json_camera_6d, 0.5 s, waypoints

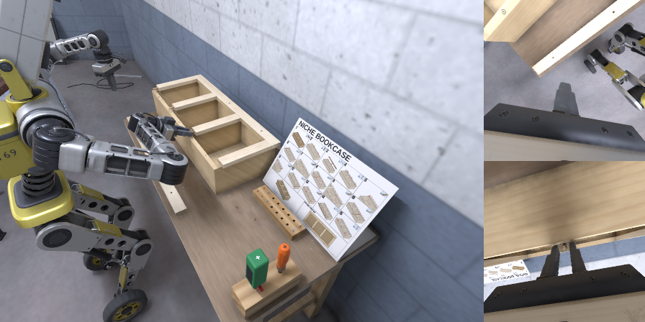R -225 -120 1117, 73 8 68, -53 -56 64, 20. L -575 -329 1207, -1 75 66, -30 63 -72, 0. Base. Camera 810, 1 -75 -66
{"right": {"position": [-0.225, -0.120, 1.117], "rotation": [-0.430, 0.822, 0.374, -0.526, -0.565, 0.636], "gripper": 0.020}, "left": {"position": [-0.575, -0.329, 1.207], "rotation": [0.954, 0.207, -0.219, -0.301, 0.626, -0.719], "gripper": 0.000}, "base": [0.000, 0.000, 0.000]}

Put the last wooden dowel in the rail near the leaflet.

{"right": {"position": [-0.243, -0.133, 1.083], "rotation": [-0.465, 0.793, 0.394, -0.503, -0.603, 0.619], "gripper": 0.020}, "left": {"position": [-0.575, -0.329, 1.207], "rotation": [0.954, 0.207, -0.219, -0.301, 0.626, -0.719], "gripper": 0.000}, "base": [0.000, 0.000, 0.000]}
